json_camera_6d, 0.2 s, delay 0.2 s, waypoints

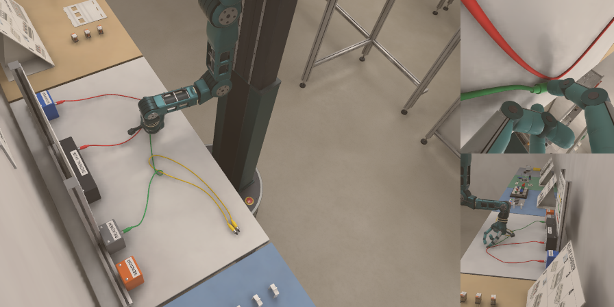R -307 -158 1719, -9 -29 95, 5 -96 -29, 33, tips 0 30 107, 20 11 153, -19 11 152. Base. Camera 2256, 10 -54 -84
{"arm": {"position": [-0.307, -0.158, 1.719], "rotation": [-0.995, -0.026, -0.098, 0.053, -0.957, -0.286], "gripper": 0.033, "thumb": [0.000, 0.030, 0.107], "index": [0.020, 0.011, 0.153], "middle": [-0.019, 0.011, 0.152]}, "base": [0.000, 0.000, 0.000]}

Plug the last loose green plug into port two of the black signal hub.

{"arm": {"position": [-0.293, -0.157, 1.723], "rotation": [-0.996, -0.070, -0.063, 0.085, -0.955, -0.284], "gripper": 0.031, "thumb": [0.000, 0.030, 0.107], "index": [0.016, 0.008, 0.150], "middle": [-0.020, 0.011, 0.152]}, "base": [0.000, 0.000, -0.001]}
